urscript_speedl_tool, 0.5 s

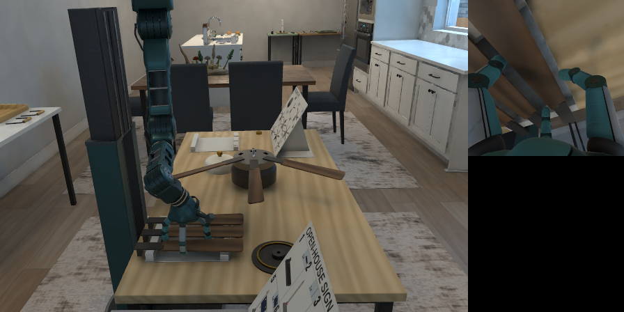R -171 680 989, -5 100 -1, -86 -5 -50, 109, tips 0 -78 152, 29 17 152, -66 38 152. Base. Camera 723, -1 37 93, 100 3 0

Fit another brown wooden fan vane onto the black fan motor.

speedl(in_tool([0.002, 0.002, 0.007, 0.00, 0.00, 0.00]), a=5)
rq_move(68)
set_thumb([0.000, 0.000, 0.000])
set_index([0.000, 0.000, 0.000])
set_middle([0.000, 0.000, 0.000])
set_base([0.000, 0.000, 0.000])
